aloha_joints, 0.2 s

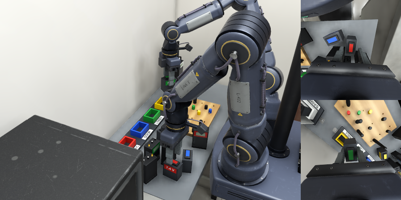R joints 4 28 25 99 -34 66 -15, 455 -149 167, 0 0 -100, -78 63 0, 35. L joints -10 8 -6 139 -31 39 23, 276 211 92, 0 0 -100, 11 99 0, 46. Torso joints 540. Base. Camera 17 915 763, 38 -77 -52, -89 -45 1
[-0.171, 0.131, -0.102, 2.430, -0.547, 0.682, 0.401, 0.42, 0.077, 0.495, 0.438, 1.724, -0.592, 1.157, -0.268, 0.32, 0.540, 0.000, 0.000, 0.000]

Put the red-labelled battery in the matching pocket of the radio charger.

[-0.171, 0.131, -0.102, 2.430, -0.547, 0.682, 0.400, 0.42, 0.049, 0.562, 0.463, 1.687, -0.626, 1.163, -0.371, 0.00, 0.540, 0.000, 0.000, 0.000]
